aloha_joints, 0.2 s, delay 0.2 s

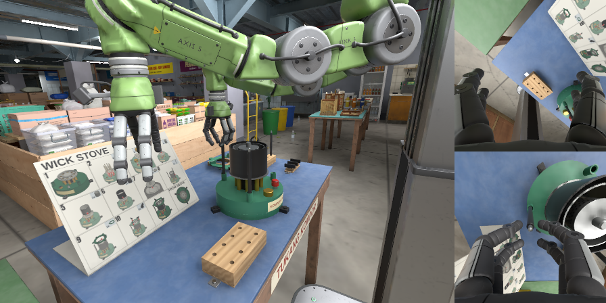R joints -31 6 50 50 130 135 -17, 496 50 988, 0 0 -100, -100 4 0, 24, tips 19 -19 146, 18 20 147, -18 20 147, -18 -19 146. L joints 42 -20 87 45 122 146 -148, 385 472 1057, 0 0 -100, 68 -74 0, 126, tips 18 83 141, 18 -82 142, -18 -82 142, -18 83 142. Torso joints 835. Base. Camera 39 728 1186, 51 -81 -28, -85 -52 -4
[0.735, -0.353, 1.524, 0.777, 2.127, 2.543, -2.578, 1.00, 0.018, 0.083, 0.141, 0.018, -0.082, 0.142, -0.018, -0.082, 0.142, -0.018, 0.083, 0.142, -0.537, 0.109, 0.873, 0.871, 2.265, 2.349, -0.297, 0.19, 0.019, -0.019, 0.146, 0.018, 0.020, 0.147, -0.018, 0.020, 0.147, -0.018, -0.019, 0.146, 0.835, 0.000, 0.000, 0.000]

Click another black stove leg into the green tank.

[0.735, -0.352, 1.523, 0.777, 2.127, 2.543, -2.578, 1.00, 0.018, 0.083, 0.141, 0.018, -0.083, 0.142, -0.018, -0.082, 0.142, -0.018, 0.083, 0.142, -0.535, 0.107, 0.875, 0.871, 2.264, 2.351, -0.300, 0.13, 0.019, -0.015, 0.146, 0.018, 0.014, 0.147, -0.018, 0.015, 0.147, -0.018, -0.015, 0.146, 0.835, 0.000, 0.000, 0.000]
